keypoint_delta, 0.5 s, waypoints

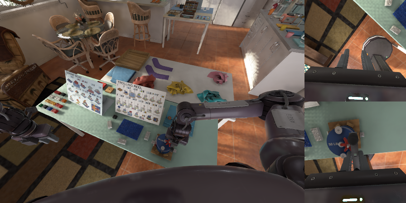R 128 648 198, 0 100 0, 92 0 -39, 17. L -490 533 170, 0 100 0, 98 0 19, 31. Base. Camera 856, 0 79 61, 100 0 0

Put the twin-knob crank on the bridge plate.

R487514513506499498494499503 L499500500501501500501501500 B500500500
